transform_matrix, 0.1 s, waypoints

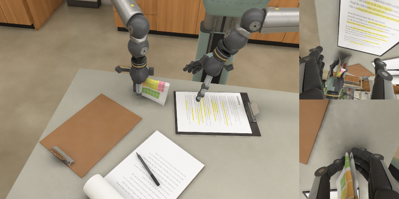R 478 -354 23, -1 -1 -100, -99 -13 1, 11, tips 0 -13 142, 23 15 146, 0 16 145, -23 14 145. L 475 -133 105, 6 -47 -88, 96 28 -8, 126, tips 0 76 145, 23 -74 146, 0 -74 147, -23 -74 147. Camera 1222 -184 781, -68 -12 -73, -17 99 0
right matrix: 0.131 -0.991 -0.014 0.478 -0.991 -0.130 -0.006 -0.354 0.004 0.014 -1.000 0.023; gripper: 0.011; thumb: 0.000 -0.013 0.142; index: 0.023 0.015 0.146; middle: 0.000 0.016 0.145; ring: -0.023 0.014 0.145
left matrix: -0.286 0.957 0.058 0.475 0.840 0.279 -0.466 -0.133 -0.462 -0.085 -0.883 0.105; gripper: 0.126; thumb: 0.000 0.076 0.145; index: 0.023 -0.074 0.146; middle: 0.000 -0.074 0.147; ring: -0.023 -0.074 0.147

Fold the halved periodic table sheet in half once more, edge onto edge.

right matrix: 0.130 -0.991 -0.014 0.478 -0.991 -0.130 -0.006 -0.354 0.004 0.015 -1.000 0.024; gripper: 0.006; thumb: 0.000 -0.010 0.141; index: 0.023 0.012 0.145; middle: 0.000 0.013 0.144; ring: -0.023 0.011 0.144
left matrix: -0.282 0.957 0.061 0.474 0.841 0.278 -0.465 -0.133 -0.462 -0.080 -0.883 0.105; index: 0.023 -0.073 0.147
